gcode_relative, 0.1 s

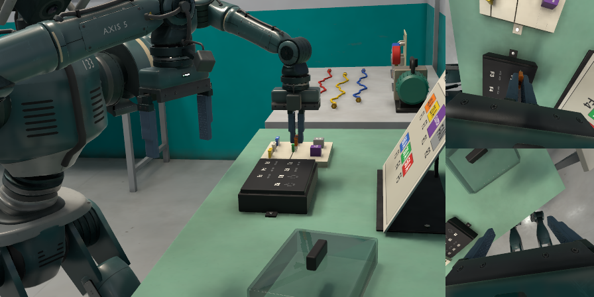R 417 2 243, 0 0 -100, 0 -100 0, 110. L 286 525 108, 0 0 -100, 90 43 0, 8. Base. Camera 1082 -652 486, -64 72 -27, 76 65 -6

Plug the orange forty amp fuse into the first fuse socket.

T2 G91 G1 X4.4 Y-4.9 Z-4.1 A0.0 B0.0 C0.0 S0.0
